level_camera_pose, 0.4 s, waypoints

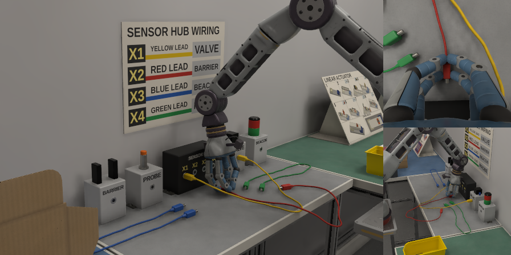R 107 489 1244, 18 97 -18, -69 0 -72, 0, tips 19 -6 146, 18 7 147, -18 12 147, -18 -15 147. Camera 513, 0 24 97, 100 -1 0
R527622561518597482431500428000t500500500i500500500m500500500r500500500

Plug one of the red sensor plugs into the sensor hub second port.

R527623561518597482431500428025t500484501i500515501m500506500r500495500
